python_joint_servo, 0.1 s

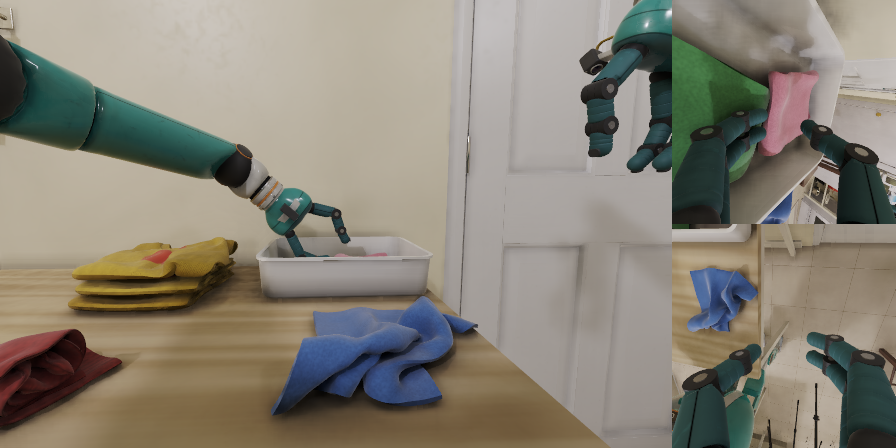R joints 111 91 -59 100 114 -98 120, 491 -303 997, 1 20 -98, 18 -96 -19, 50, tips 0 -34 146, 12 33 147, -12 33 147. L joints 111 41 -85 48 139 -46 114, 735 5 847, 25 -72 -65, 13 -64 76, 37, tips 0 27 146, 12 -26 147, -12 -27 146. Torso joints 364. Base. Head 0 6. Camera 185 0 950, 99 0 -10, 0 -100 0
right.servo_j([1.931, 1.582, -1.030, 1.744, 1.991, -1.705, 2.101])
right.gripper.move(0.050)
right.move_thumb(0.000, -0.034, 0.146)
right.move_index(0.012, 0.033, 0.147)
right.move_middle(-0.012, 0.033, 0.147)
left.servo_j([1.931, 0.709, -1.478, 0.832, 2.429, -0.810, 1.997])
left.gripper.move(0.037)
left.move_thumb(0.000, 0.027, 0.146)
left.move_index(0.012, -0.026, 0.147)
left.move_middle(-0.012, -0.027, 0.146)
torso.move(0.364)
base.move(0.000, 0.000, 0.000)
head.move(0.002, 0.101)

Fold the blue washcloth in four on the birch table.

left.servo_j([1.969, 0.769, -1.512, 0.916, 2.395, -0.813, 2.059])
left.move_index(0.012, -0.025, 0.146)
